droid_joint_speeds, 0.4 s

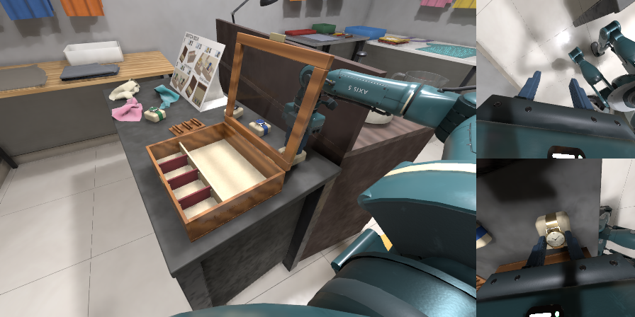R joints 84 81 -84 93 -84 89 105, 414 -469 72, 0 11 -99, -100 6 0, 37. L joints 128 62 -99 124 -61 100 14, 328 239 234, 0 0 -100, -76 -65 0, 56. Torso joints 254. Base. Head -34 40. Camera 99 -48 442, 63 -43 -64, -56 -83 0

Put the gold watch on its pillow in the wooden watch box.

[-0.03, 0.25, 0.02, 0.28, 0.03, -0.01, 0.03, 0.72, 0.00, 0.00, 0.00, 0.00, 0.00, 0.00, 0.00, 0.49, 0.000, 0.000, 0.000, 0.000, 0.00, 0.00]
